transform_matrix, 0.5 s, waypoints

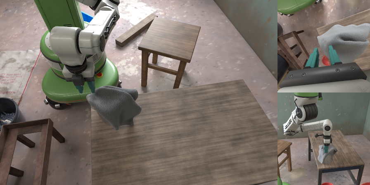R 512 149 181, 0 0 -100, 14 99 0, 35. Camera 934 279 723, -56 9 -82, 17 99 0
matrix: -0.990 0.142 -0.003 0.512 0.142 0.990 -0.001 0.149 0.003 -0.001 -1.000 0.181; gripper: 0.035

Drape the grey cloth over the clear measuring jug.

matrix: -0.990 0.144 -0.004 0.510 0.144 0.990 -0.001 0.146 0.004 -0.001 -1.000 0.221; gripper: 0.064
